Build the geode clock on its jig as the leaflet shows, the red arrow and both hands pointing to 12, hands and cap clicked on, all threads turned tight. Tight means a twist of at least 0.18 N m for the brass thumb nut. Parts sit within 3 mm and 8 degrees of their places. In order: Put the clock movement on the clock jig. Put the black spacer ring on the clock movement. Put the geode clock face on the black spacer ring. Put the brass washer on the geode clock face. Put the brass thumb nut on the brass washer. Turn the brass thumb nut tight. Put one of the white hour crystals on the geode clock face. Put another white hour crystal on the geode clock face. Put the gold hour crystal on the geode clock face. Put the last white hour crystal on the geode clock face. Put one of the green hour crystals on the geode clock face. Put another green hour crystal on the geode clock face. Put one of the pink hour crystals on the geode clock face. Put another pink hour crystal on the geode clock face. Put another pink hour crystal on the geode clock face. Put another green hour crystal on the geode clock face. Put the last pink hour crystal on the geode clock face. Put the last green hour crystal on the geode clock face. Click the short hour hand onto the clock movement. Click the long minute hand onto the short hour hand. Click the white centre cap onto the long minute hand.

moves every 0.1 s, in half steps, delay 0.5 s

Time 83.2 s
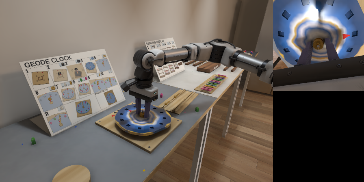C523 R508596412500600500419500558033e589534451

R500500500500386500500
R500500500500388500500e502516503
R500500500500388500500
R500500500500388500500
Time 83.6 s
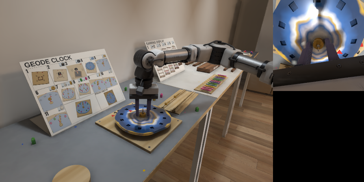C523 R508596412500600499401500485033e589537452

R500500500500388500500
R500500500500388500500
R500500500502386499500
R500500500502386499500
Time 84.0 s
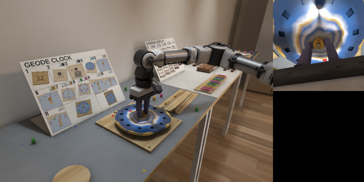C523 R508596412500600500441500419033e589539452

R500500500500388500500
R500500500500388500500
R500500500500388500500
R500500500500388500500e501512502
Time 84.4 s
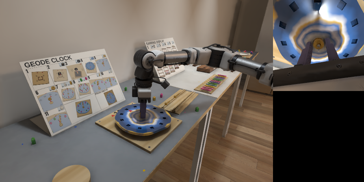C523 R508596412500600500515500401033e589540452

R500500500502396499500
R501502502502432499500
R500500500500470500500
hold
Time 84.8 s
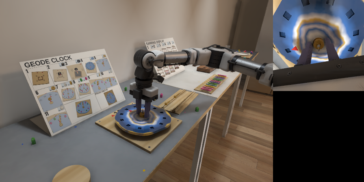C523 R508596412500600500581500441033e589541452

R500500500499500498479
hold
hold
hold
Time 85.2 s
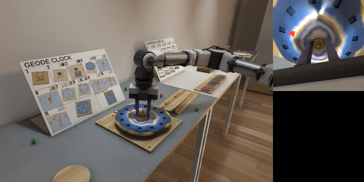C523 R508596412500600500600500497033e589543452

hold
hold
R500500500501544502500
R500500500501588502500
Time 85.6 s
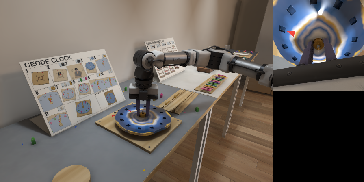C523 R508596412501600500600499498024e589543452

R499500498501612502500
R499500498500614500500
R500500500499614503500e504498502
R500500500501614502500
R498500501501614502500
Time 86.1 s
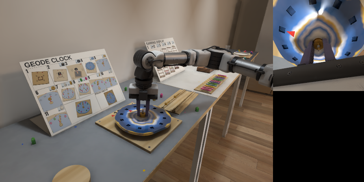C523 R508596412500600500599500488023e589543452

R498500501501614502500
R498500501501614502500
R498500501501608502500
R498500501501582502500
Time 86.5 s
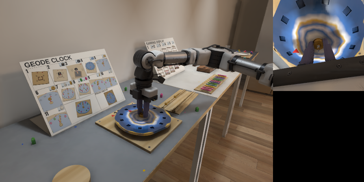C523 R508596412500600500562499421023e589541452

R498500501501554502500e501504502
R499500503501536502500
R499500503501534502500
R499500503500534500500
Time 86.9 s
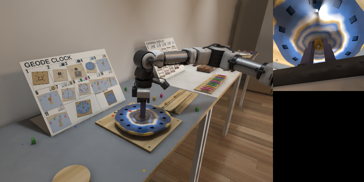C523 R508596411501600499487499401023e589540452

R499500503500534500500
R499500503500532500500
R499500503501532502500
R499500503501526502500
